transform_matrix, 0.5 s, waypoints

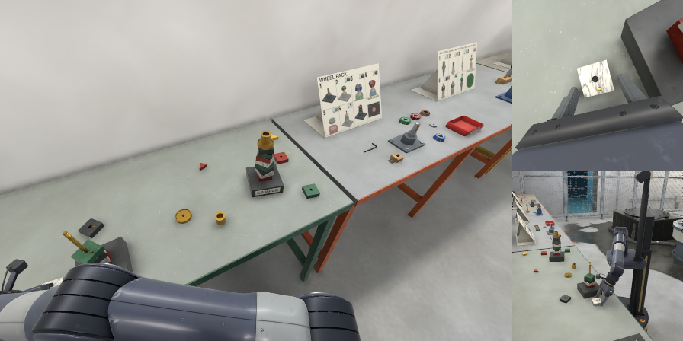R 353 641 21, 45 6 -89, 13 -99 1, 75. Base. Camera 19 135 705, 69 -18 -70, -25 -97 0
matrix: 0.881 0.132 0.454 0.353 0.120 -0.991 0.055 0.641 0.457 0.006 -0.889 0.021; gripper: 0.075
base: 0.000 0.000 0.000

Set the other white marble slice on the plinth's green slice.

matrix: 0.881 0.137 0.452 0.355 0.124 -0.991 0.059 0.640 0.456 0.005 -0.890 0.017; gripper: 0.035
base: 0.000 -0.001 0.000
